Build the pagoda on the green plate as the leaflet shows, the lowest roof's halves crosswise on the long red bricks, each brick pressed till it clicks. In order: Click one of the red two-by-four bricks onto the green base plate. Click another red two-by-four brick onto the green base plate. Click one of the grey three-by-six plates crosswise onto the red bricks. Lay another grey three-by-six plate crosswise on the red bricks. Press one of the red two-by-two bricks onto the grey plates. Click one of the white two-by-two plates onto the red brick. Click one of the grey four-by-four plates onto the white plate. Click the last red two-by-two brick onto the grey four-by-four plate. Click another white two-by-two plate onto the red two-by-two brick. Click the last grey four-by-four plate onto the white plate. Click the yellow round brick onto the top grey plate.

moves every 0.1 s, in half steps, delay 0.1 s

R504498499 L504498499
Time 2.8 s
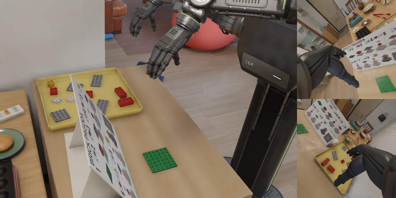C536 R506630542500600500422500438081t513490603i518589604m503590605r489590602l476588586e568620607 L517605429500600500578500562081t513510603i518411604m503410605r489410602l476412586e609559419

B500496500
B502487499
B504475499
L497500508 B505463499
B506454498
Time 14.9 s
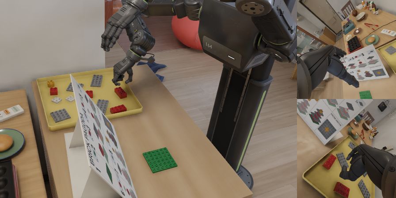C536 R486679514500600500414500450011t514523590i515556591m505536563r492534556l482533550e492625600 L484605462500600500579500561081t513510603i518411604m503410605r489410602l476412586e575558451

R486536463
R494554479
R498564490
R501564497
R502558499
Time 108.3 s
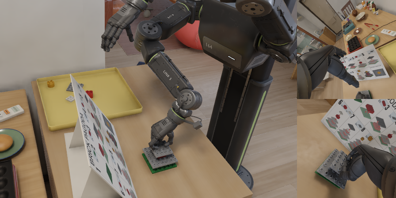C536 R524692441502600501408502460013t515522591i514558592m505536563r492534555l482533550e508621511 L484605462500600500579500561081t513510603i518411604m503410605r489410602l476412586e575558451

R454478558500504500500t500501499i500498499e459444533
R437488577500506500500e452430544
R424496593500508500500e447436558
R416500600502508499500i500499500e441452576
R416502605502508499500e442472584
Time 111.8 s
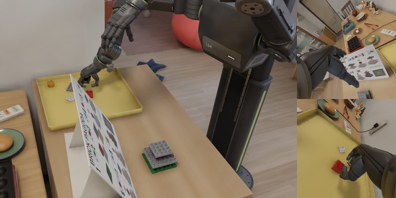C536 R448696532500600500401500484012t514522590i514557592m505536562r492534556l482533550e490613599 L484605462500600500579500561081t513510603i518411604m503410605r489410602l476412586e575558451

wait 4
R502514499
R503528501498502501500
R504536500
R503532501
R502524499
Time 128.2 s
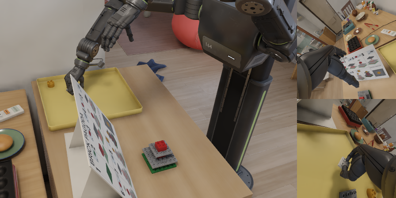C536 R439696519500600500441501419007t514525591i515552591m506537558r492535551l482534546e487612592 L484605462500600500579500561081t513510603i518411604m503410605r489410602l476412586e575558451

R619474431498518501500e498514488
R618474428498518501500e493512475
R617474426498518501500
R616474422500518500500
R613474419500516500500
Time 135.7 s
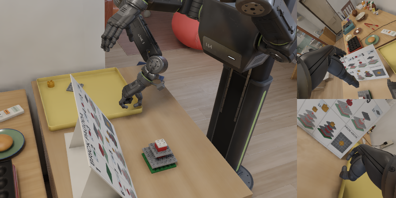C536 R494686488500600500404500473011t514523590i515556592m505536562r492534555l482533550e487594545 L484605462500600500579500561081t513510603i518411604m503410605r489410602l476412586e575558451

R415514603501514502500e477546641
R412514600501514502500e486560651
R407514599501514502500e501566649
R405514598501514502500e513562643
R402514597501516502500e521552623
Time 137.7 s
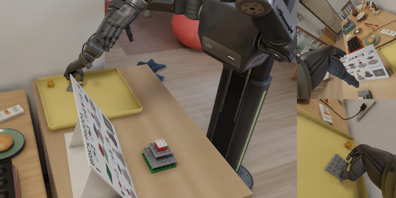C536 R430699547500600500401500512011t514523590i515556592m505536562r492534555l482533550e489614598 L484605462500600500579500561081t513510603i518411604m503410605r489410602l476412586e575558451

hold
hold
R504496499
hold
R504496499
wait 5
R503514497
R503530497498498501500
R501538497
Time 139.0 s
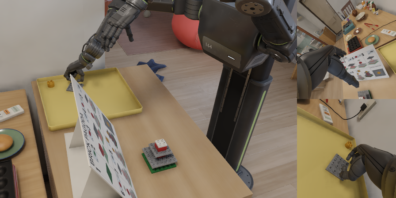C536 R430700547500600500401500512011t514523590i515556592m505536562r492534555l482533550e489614598 L484605462500600500579500561081t513510603i518411604m503410605r489410602l476412586e575558451

R502534499
R502524499500500500500
R502516499
R502508499
hold
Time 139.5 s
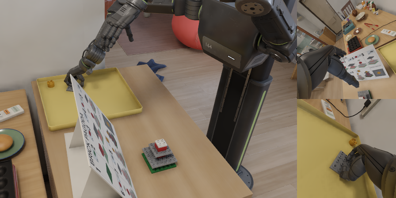C536 R430706547500600500401500511011t514523590i515556592m505536562r492534555l482533550e488617595 L484605462500600500579500561081t513510603i518411604m503410605r489410602l476412586e575558451

hold
Rt500502501i500497500
Rt500504501i500495500
hold
Rt500499500i501495500
Rt500500499i500498499
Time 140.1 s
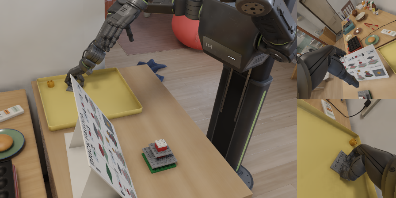C536 R430706546500600500401500511008t514524591i515553592m505536562r492534555l482533550e488617595 L484605462500600500579500561081t513510603i518411604m503410605r489410602l476412586e575558451

Rt500502498i501497498m500500498r500500498l500500499
Rt500503499m500500497l500500498
Rr500500497
Rm500500497l500500498
hold
hold
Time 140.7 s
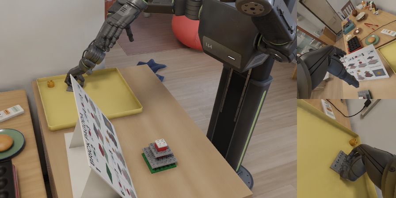C536 R430706547500600500401500511008t515524590i515552591m505537559r492534552l482533547e488617595 L484605462500600500579500561081t513510603i518411604m503410605r489410602l476412586e575558451

R503492501i500497499r500501499l500501499
R504480499
R506456498500498500500
R513440489500494500500
R533440468500492500500
R558452439500490500500
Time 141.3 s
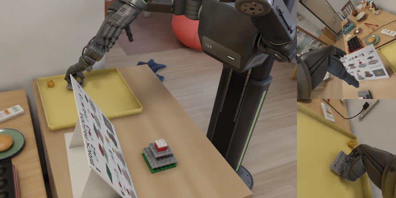C536 R430701546500600500401500510007t514524590i515552591m505536558r492535551l482534546e489615597 L484606462500600500579500561081t513510603i518411604m503410605r489410602l476412586e575558451

R577466415500488500500e489486476
R589472402500486500500
R592474399500486500500
R596474397500486500500
R596476397499488498500
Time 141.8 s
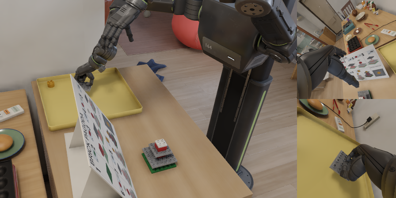C536 R445693529499600500400499501007t514524590i515552591m505536558r492535551l482534546e487612594 L484606462500600500579500561081t513510603i518411604m503410605r489410602l476412586e575559451

R596476397499488498500e481498422
R596476397500488500500e483498415
R595476396500486500500e485494409
R597478395500486500500e487478394
R597476395499486498500e494458378 Le496506501
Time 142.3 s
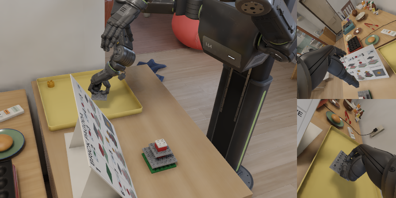C536 R464688507499600500400499492007t514524590i515552591m505536558r492535551l482534546e483612578 L484605462500600500579500561081t513510603i518411604m503410605r489410602l476412586e575558451

R596474397500486500500e505440366
R594474398500488500500e517434363
R594474398500488500500e530436360
R596476397500488500500e543444364
R596474397500486500500e555446368
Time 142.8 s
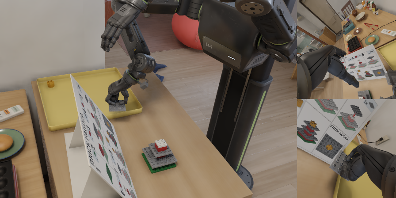C536 R484684485500600499402500483007t514524590i515552591m505536558r492535551l482534546e485601551 L484606462500600500579500561081t513510603i518411604m503410605r489410602l476412586e575558451

R597476399500486500500e558466382
R594474398500486500500e558484394
R596476397499488498500e557498408
R594478398499488498500e559508413
R595482400500486500500e558526420
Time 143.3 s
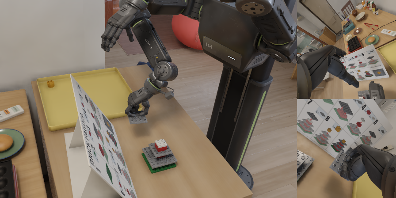C536 R504679463500600500404500473007t514524590i515552591m505536558r492535551l482534546e496594526 L484605462500600500579500561081t513510603i518411604m503410605r489410602l476412586e575558451

R589488407498486501500e548548435
R580496416498486501500e541562446
R559510437497490499500e534558459
R541520457497492499500e525554471
R521524477498494501500e512542487
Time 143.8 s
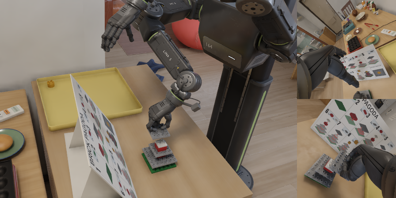C536 R521677443500600500407500464007t514524590i515552591m505536558r492535551l482534546e507602511 L484605462500600500579500561081t513510603i518411604m503410605r489410602l476412586e575558451

R510520492e506530493
R502512499
hold
hold
R501500502
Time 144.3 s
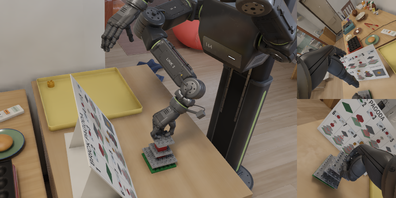C536 R524681440500600500408499462007t514524590i515552591m505536558r492535551l482534546e509608509 L484605462500600500579500561081t513510603i518411604m503410605r489410602l476412586e575558451

hold
hold
hold
hold
R501500504
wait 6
R501506502500498500500
R503512501
R501514502
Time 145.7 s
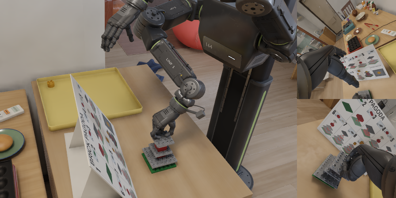C536 R524681441500600500408499462007t514524590i515552591m505536558r492535551l482534546e509608509 L484605462500600500579500561081t513510603i518411604m503410605r489410602l476412586e575558451

R501510502
R497508503e494518507
R497508503e494520507
R497512503501500497500e494526507
R503514501
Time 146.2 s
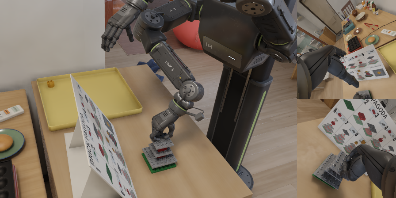C536 R524684441500600500408500461007t514524590i515552591m505536558r492535551l482534546e508611510 L484605462500600500579500561081t513510603i518411604m503410605r489410602l476412586e575558451

R503518501502500495500
R502524499e500526504
hold
hold
hold
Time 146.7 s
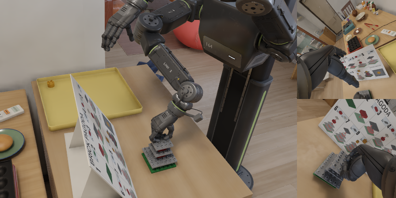C536 R524685441502600500408502461007t514525590i515552591m505536558r492535551l482534546e508614511 L484605463500600500579500561081t513510603i518411604m503410605r489410602l476412586e575558451

hold
R501508502
R501500502t500502500
Rt500501500i500499500m500500501r500500501l500500501e501492497
R503500501t500499500i500502500m500500502r500500502
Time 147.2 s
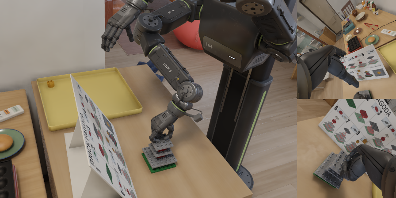C536 R524685441502600501408503461007t514525590i515552591m505536558r492535551l482534546e507615511 L484606462500600500579500561081t513510603i518411604m503410605r489410602l476412586e575558451

R503500501t500498500i499504500m500500504r499500503l500500502
Ri499505501m500500504
Rt500498501i499505501m500500502r500500502
R501498502t500498501m500500501l500500501
R501492502
R501482502i500503501r500499501
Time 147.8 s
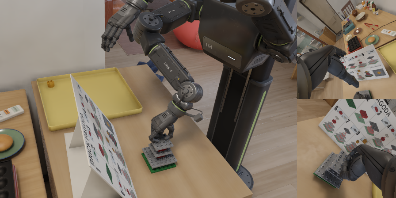C536 R524685441502600501408502461010t515523590i514556591m505536562r492534555l482534549e508613510 L484605462500600500579500561081t513510603i518411604m503410605r489410602l476412586e575558451

R501468502i500501501l501499501e498470501
R501456502i500499500e497460499
R501450502e500452500
R503452501t500501500e499460503
R500454500i500499500e501462502
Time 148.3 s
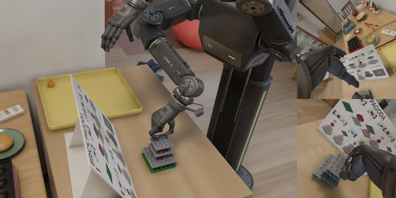C536 R524679441502600501408502461012t514522591i514557592m505536562r492534556l482533550e507607511 L484605462500600500579500561081t513510603i518411604m503410605r489410602l476412586e575558451

R501460502e501468502
R501472502e501476502
hold
hold
hold
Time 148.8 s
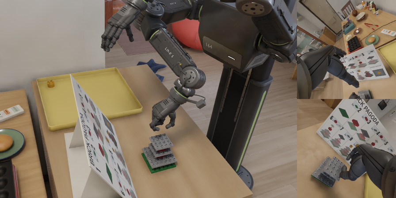C536 R524671441502600501408502461011t515523591i514556592m505536562r492534556l482533550e507601511 L484605462500600500579500561081t513510603i518411604m503410605r489410602l476412586e575558451

hold
B499499504
B494494517
B489487536
B484481552
B481477562
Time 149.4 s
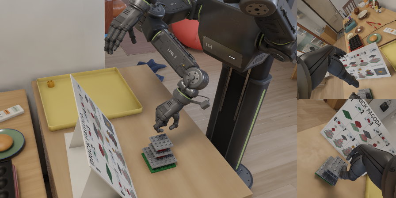C536 R528672440502600501410503457011t515523591i514556592m505536562r492534556l482533550e509601509 L488606459500600500576499565081t513510603i518411604m503410605r489410602l476412586e580558453

R501498504 B480476565
B481477562
B484481552
B489487537
B495494518
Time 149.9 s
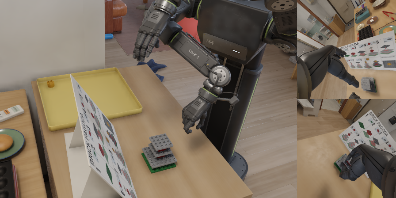C536 R551671441502600501421502438011t515523591i514556592m505536562r492534556l482533550e517601504 L508605451500600500560500580081t513510603i518411604m503410605r489410602l476412586e598558464

hold
hold
hold
hold
hold
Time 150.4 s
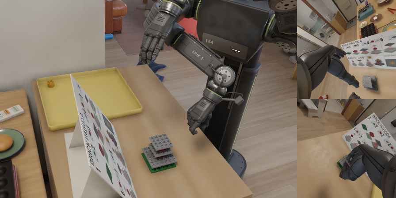C536 R554672441502600502423503436011t515523591i514556592m505536562r492534556l482533550e518601503 L510606449500600500558500582081t513510603i518411604m503410605r489410602l476412586e600558466

hold
hold
R484500508
R466498517
R440498529500506500500e462474523
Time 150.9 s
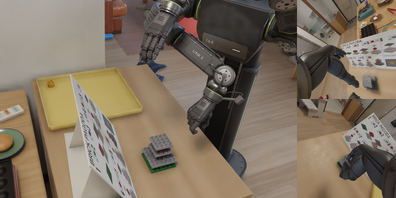C536 R554672441502600501423502436011t515523591i514556592m505536562r492534556l482533550e518601503 L510605450500600500558500582081t513510603i518411604m503410605r489410602l476412586e600558466

R420498537500514500500e462450529
R400502546500522500500e464432535
R388506553500528500500e460436541
R381508558501532502500e452460544
R379512559501532502500e442482550
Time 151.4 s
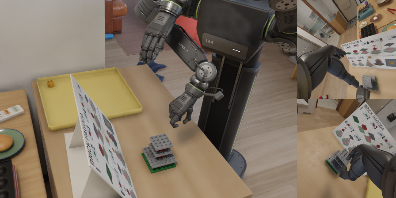C536 R537672449502600501417502444011t515523591i514556592m505536562r492534556l482533550e509591510 L510605450500600500558500582081t513510603i518411604m503410605r489410602l476412586e600558466

R380514562501532502500e437496554
R381514564501532502500e437500558
R382514566501532502500e441502559
R384514565501532502500e444508560
R384516567501534502500e447506563
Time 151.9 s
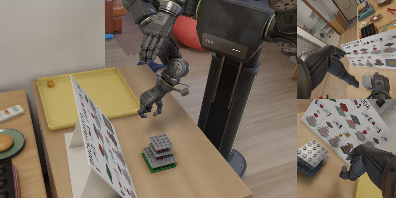C536 R511675462502600500406502465011t515523591i514556592m505536562r492534556l482533550e496589522 L510606450500600500558500582081t513510603i518411604m503410605r489410602l476412586e600558466

R385516569501534502500e451508563
R386516571501532502500e456508564
R388514570501532502500e453520569
R388514572501532502500e455524573
R390516576501532502500e462518570
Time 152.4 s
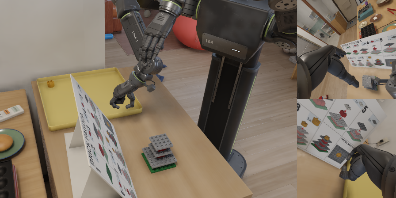C536 R486679476502600500401502488011t515523591i514556592m505536562r492534556l482533550e485590537 L510605450500600500558500582081t513510603i518411604m503410605r489410602l476412586e600558466

R390516578501532502500
R392514577500532500500
R393514579500534500500
R394514581501532502500
R394514583501532502500e480532561
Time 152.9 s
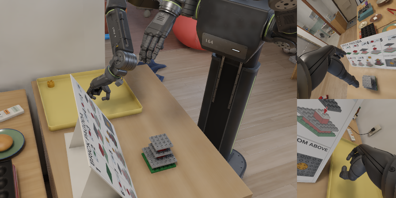C536 R463682493502600499401502512011t515523591i514556592m505536562r492534556l482533550e478594552 L510605450500600500558500582081t513510603i518411604m503410605r489410602l476412586e600558466

R397514584501532502500e483534558
R398514586501532502500e486538559
R400514585501532502500e490536553
R400514587501532502500e493534543
R401514589501532502500e496530534
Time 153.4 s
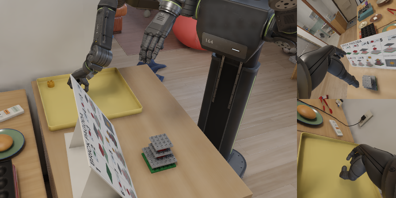C536 R440686511501600499406502535011t515523591i514556592m505536562r492534556l482533550e475601566 L510605450500600500558500582081t513510603i518411604m503410605r489410602l476412586e600558466

R402514591501532502500e496538534
R404514592501532502500e497538527
R405512594501532502500
R407514593501532504500
R413512586501532504500
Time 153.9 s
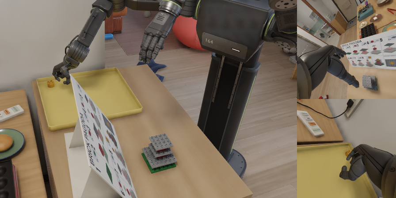C536 R419689530501600500417501556011t515523591i514556592m505536562r492534556l482533550e474608573 L510605450500600500558500582081t513510603i518411604m503410605r489410602l476412586e600558466

R425512578501532502500
R444516560501528502500
R464524539501524502500
R482524520
R494520507
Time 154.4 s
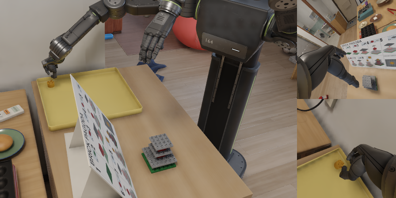C536 R403693546501600500431501573011t515523591i514556592m505536562r492534556l482533550e475615570 L510605450500600500558500582081t513510603i518411604m503410605r489410602l476412586e601558466

R501510502
hold
hold
R503498501
hold
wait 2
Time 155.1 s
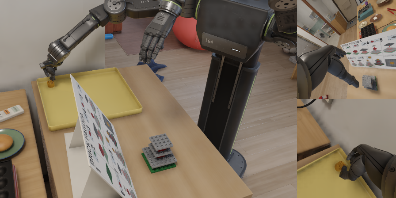C536 R402696547500600500433500575011t515523591i514556592m505536562r492534556l482533550e475618567 L510605450500600500558500582081t513510603i518411604m503410605r489410602l476412586e601558466

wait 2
R506496500
hold
R506494500
hold
R504496500
hold
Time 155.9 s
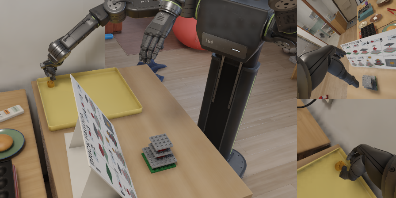C536 R402696546500600500433500575011t515523591i514556592m505536562r492534556l482533550e475617567 L510605450500600500558500582081t513510603i518411604m503410605r489410602l476412586e600558466

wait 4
R504504505
R504512509498502501500
R504520511
R504524509
R504524505
R503522503
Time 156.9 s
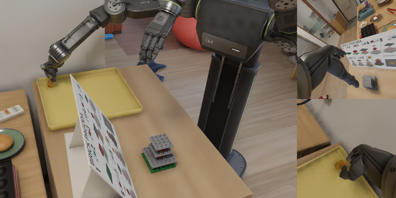C536 R402699548500600499434501575011t515523591i514556592m505536562r492534556l482533550e475619567 L510605450500600500558500582081t513510603i518411604m503410605r489410602l476412586e600558466

R503518501
R503514501
R504508500
hold
hold
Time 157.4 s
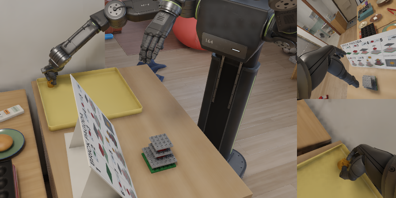C536 R402703548500600499434500575011t515523591i514556591m505536562r492534556l482533550e476623565 L510605450500600500558500582081t513510603i518411604m503410605r489410602l476412586e601558466

Rt500502500i500498501
Rt500504500i500495501
hold
Rt500503500i501495501
Rt500499499i500499499
Rt500501499i500498499m500500498r500500498l500500499
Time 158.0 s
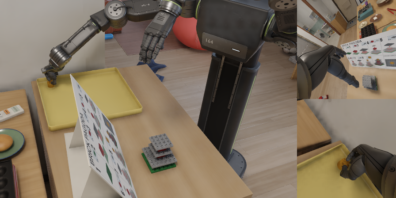C536 R402703548500600499434500575007t514525591i515553592m505536562r492534556l482533550e476623565 L510605450500600500558500582081t513510603i518411604m503410605r489410602l476412586e600558466

Ri500497499l500500498
Rt500502499m500500497r500500497
Rl500500498
hold
Rm500501498r500501498l500501499
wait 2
R504490500
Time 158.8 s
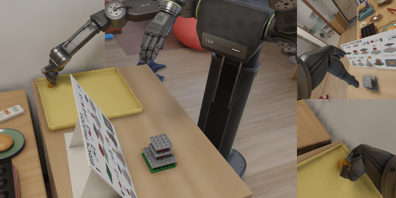C536 R402703548500600499434500575007t514525590i515552591m505537557r492534551l482534547e476623565 L510605450500600500558500582081t513510603i518411604m503410605r489410602l476412586e600558466

R504478500
R506456500500492500500
R512438493501482502500
R539440472500470500500
R566452447500464500500
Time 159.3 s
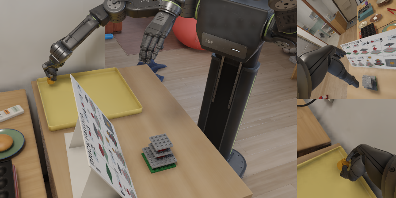C536 R403697547500600500430500571007t514525590i515552592m505537557r492534551l482534547e475618570 L510605450500600500558500582081t513510603i518411604m503410605r489410602l476412586e601558466

R588466428500460500500
R598474416500460500500
R603478412500460500500e499476509
R605478411499462498500
R607478410499462498500
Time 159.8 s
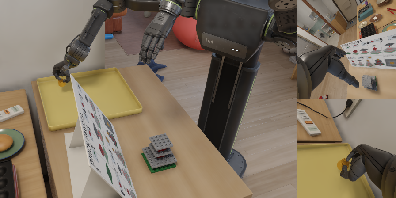C536 R421690531499600500412499548007t514525590i515552592m505537557r492534551l482534547e474610579 L510605450500600500558500582081t513510603i518411604m503410605r489410602l476412586e600558466

R607478410499464498500
R607478410499464498500
R607478410500466500500e500488455
R607478410500468500500e500486449
R605478411500468500500e502486437
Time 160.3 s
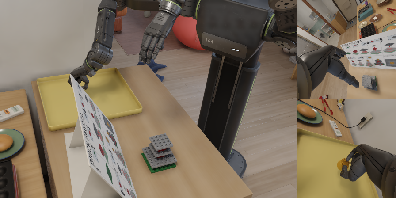C536 R443686512499600500403499524007t514525590i515552592m505537557r492534551l482534547e474607575 L510605450500600500558500582081t513510603i518411604m503410605r489410602l476412586e600558466

R605480411499470498500e504488437
R605480411499470498500e509480422
R605478411499472498500e514468413
R606478413500472500500e523458402
R606478413500474500500e530460399
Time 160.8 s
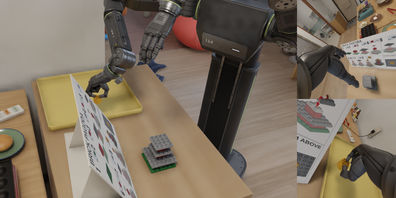C536 R465682493500600500400500502007t514525590i515552592m505537557r492534551l482534547e475603561 L510605450500600500558500582081t513510603i518411604m503410605r489410602l476412586e600558466

R604478414500476500500e539458395
R603478412499476498500e543468400
R603478412499476498500e553464398
R606478413500478500500e561468400
R606478413500480500500e565476405
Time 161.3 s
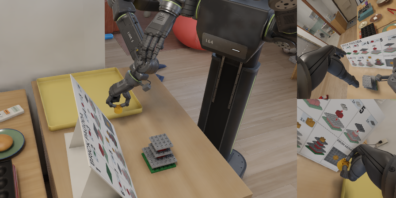C536 R486677474500600500401500484007t514525590i515552592m505537557r492534551l482534547e483595539 L510605450500600500558500582081t513510603i518411604m503410605r489410602l476412586e600558466

R606478413500482500500e574474408
R603478412500482500500e576484413
R603480412500482500500e578492419
R604484414499484498500e575508427
R598490420499486498500e571516434
